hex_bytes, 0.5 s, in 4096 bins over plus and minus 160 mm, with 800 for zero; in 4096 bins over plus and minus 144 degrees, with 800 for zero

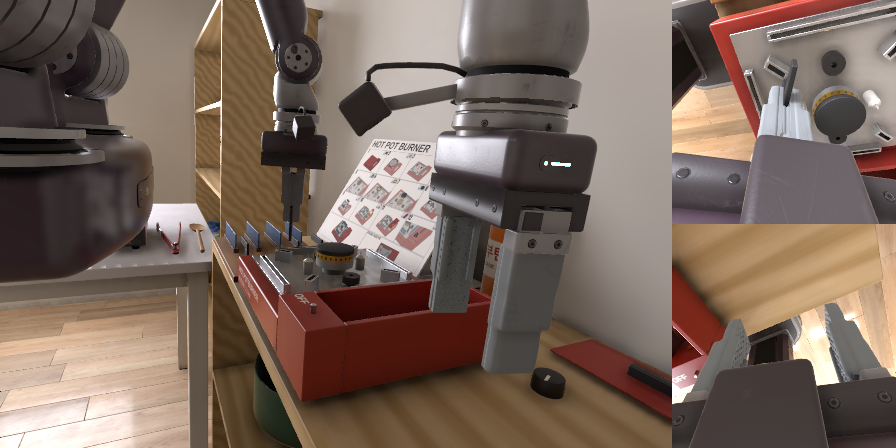R 102 113 242, 0 100 0, 16 0 -99, 69. L -61 121 603, -1 100 1, 100 1 3, 3. Base. Camera 262, 2 22 98, 100 -7 0

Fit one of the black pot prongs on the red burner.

80180580280080080043F36E9E58067FF801912FFF800800800
